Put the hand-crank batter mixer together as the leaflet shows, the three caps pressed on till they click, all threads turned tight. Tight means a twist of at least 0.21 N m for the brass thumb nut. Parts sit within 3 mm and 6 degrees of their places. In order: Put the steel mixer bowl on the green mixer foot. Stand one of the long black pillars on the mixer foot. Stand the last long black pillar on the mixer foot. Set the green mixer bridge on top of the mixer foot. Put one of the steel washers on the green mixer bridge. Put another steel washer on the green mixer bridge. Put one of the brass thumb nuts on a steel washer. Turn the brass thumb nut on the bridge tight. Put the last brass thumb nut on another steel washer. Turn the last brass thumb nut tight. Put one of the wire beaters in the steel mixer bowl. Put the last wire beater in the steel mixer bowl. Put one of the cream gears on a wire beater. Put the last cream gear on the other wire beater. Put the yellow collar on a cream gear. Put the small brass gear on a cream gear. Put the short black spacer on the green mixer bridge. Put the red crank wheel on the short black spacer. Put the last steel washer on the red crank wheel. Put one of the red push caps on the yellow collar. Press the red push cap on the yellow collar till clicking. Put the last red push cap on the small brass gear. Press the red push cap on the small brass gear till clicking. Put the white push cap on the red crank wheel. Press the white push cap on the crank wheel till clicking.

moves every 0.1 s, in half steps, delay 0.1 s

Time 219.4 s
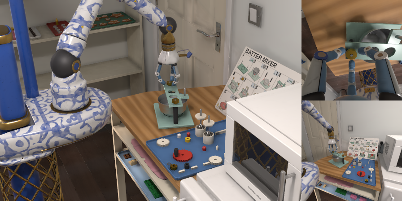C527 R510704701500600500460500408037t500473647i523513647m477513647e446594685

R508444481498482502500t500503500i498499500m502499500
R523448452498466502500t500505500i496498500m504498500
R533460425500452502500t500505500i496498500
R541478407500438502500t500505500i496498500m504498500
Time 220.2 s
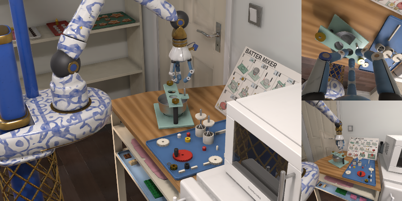C527 R522693674500600500527500404019t500483646i515509645m485508645e451588669

R539508409500424500500t500509496i489494494m511494494
R541508405500426500500t500501500i499500500m501500500
R541506405500428500500t500496502i504502503m496502503
R539506409500436502500m493504504
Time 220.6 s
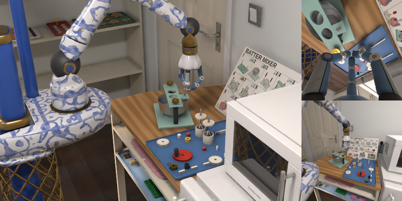C527 R530694655500600500572500431008t500487645i510506643m490506643e459590659

R534506417498448500500i504502502
R527510432498464500500
R521514450500476500500
R513516473500486500500
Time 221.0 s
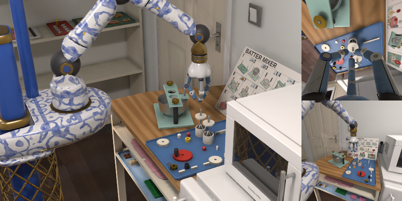C527 R537696639500600500591500458019t500482647i515509647m485509646e466593650

R505514488
R500508498500498498500
hold
hold
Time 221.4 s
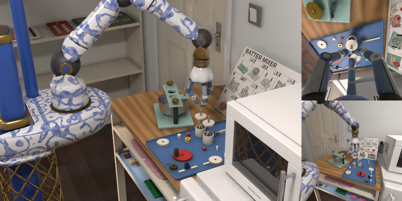C527 R538698636500600500593500463020t500482647i516509647m484509646e469595648

hold
hold
R500508502
R500518502
R500526504
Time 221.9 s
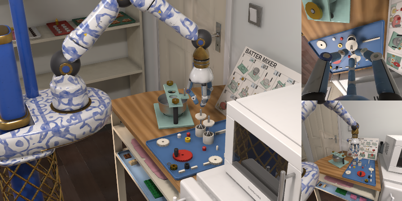C527 R538700637500600500593500463020t500482647i516509647m484509646e469595648

R500530502
R498530502
R500530500
R500524500
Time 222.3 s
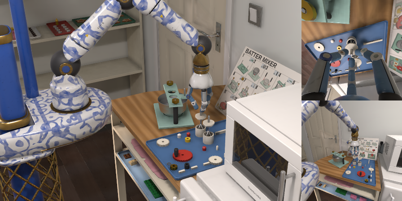C527 R538706637500600500593500463020t500482647i516509647m484509646e471597648

R500520500
R498514500
R500510500
hold
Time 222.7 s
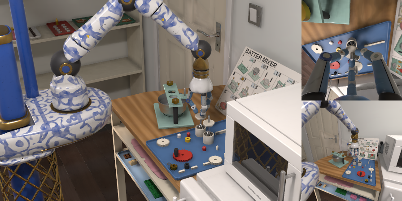C527 R538710637500600500593500463020t500482647i516509647m484509646e473599648

hold
Rt500504500i497499500m502499500
Rt500506500i496498500m504498500
Rt500506500i496498500
Rt500506500i495497500m504498500
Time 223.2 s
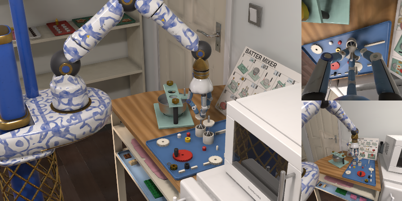C527 R538710637500600500593500463015t500485647i514508647m486508646e473599648

Rt500506500i495497500m504498500
Rt500506500i495497500m504498500
Ri495497500m504497500
Rt500505497i494496496m506496497
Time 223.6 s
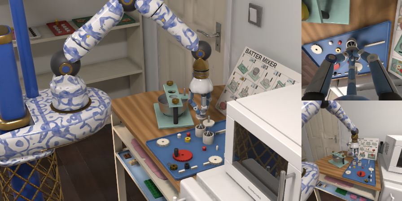C527 R538710637500600500593500463005t500492648i509506647m489506647e473599648

Rt500509494i488493491m512493492
Rt500513491i483490487m517490488
Ri484491489m516491489
Rt500512493
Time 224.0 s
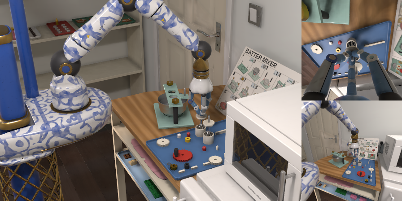C527 R538710637500600500593500463002t500493646i508504646m490505646e473599648

Ri484492490
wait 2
R500492500
R500484500
R500468500
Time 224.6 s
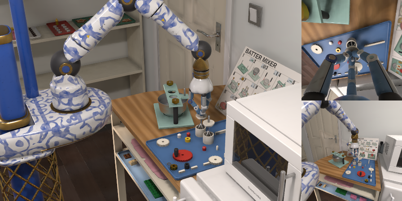C527 R538710637500600500593500463002t500494646i508504646m490505646e473599648

R498452500
R498434500500494502500
R495420506500486502500
R488414523500470500500
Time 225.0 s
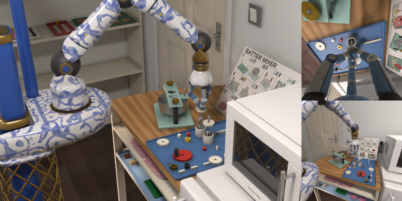C527 R538700637500600500593500464002t500494646i508504646m490505646e469595648

R478412542500454500500
R468422559500440502500t500511494i484493490m517492489
R461438571500432502500
R456452578500428502500
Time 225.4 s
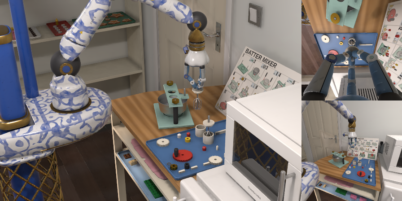C527 R534683645501600500600499494002t500494646i508504646m490505646e459587648

R454458582500426502500
R454464582500424502500
R454468584500424502500
R453472588500428502500
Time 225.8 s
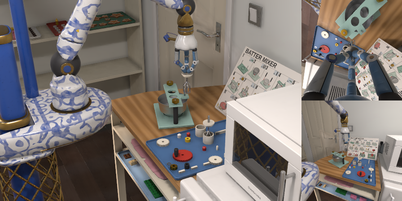C527 R524674661501600500589499546002t500494646i508504646m490506646e449581649

R451480590500432502500
R454500582500444502500
R463522567500456502500
R478540540500472502500
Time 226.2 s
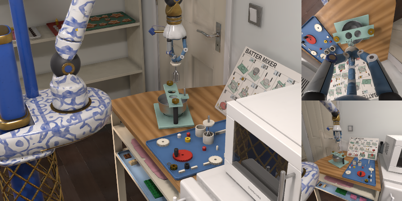C527 R514670679501600500558500582002t500494646i508504646m490506646e443579652

R490546517502486500500
R498536502502496500500
R500522498
R500510500
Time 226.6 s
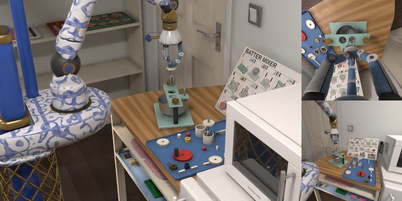C527 R511678684500600500546500589002t500494646i508504646m490506646e445580654

R500504500
hold
Ri484494490
hold
